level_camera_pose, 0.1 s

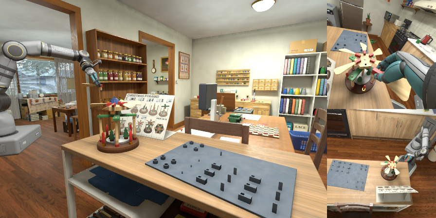R -374 13 974, 41 91 12, 26 1 -97, 8, tips 13 28 105, 20 49 105, 5 48 105. Base. Camera 1190, 0 16 99, 100 0 0
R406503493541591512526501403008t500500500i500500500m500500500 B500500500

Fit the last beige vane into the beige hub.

R407503493541591512526501403000t500508498i500498499m500496498 B502565430
